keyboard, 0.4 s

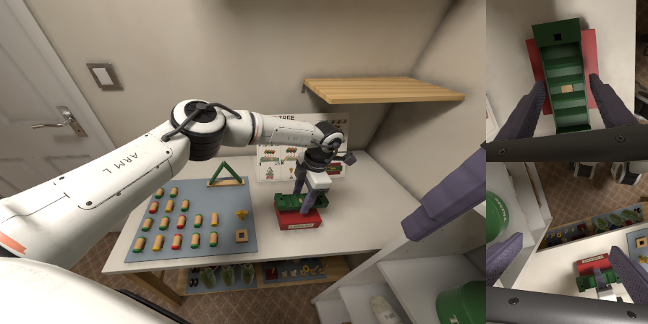R 271 185 71, 0 100 0, -94 0 35, 128. L 200 471 338, -1 100 0, 7 0 -100, 66. Base. Head 20 41. Camera 569, 0 65 76, 100 0 0

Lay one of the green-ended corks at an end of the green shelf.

L> a13 r35 s4
